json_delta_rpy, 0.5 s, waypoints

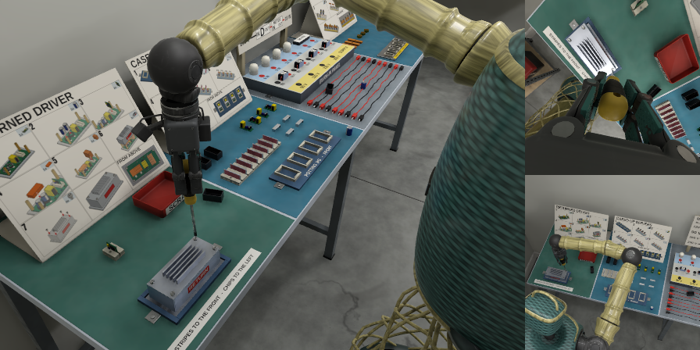R 612 174 221, -1 0 -100, 60 -80 -1, 31. Base. Camera 197 647 726, 37 -69 -62, -87 -49 3

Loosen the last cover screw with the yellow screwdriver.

{"arm": {"position": {"x": 1.8, "y": 1.2, "z": 0.8}, "rotation": {"roll": 0.0, "pitch": 0.0, "yaw": -58.8}, "grip": 0.23}}
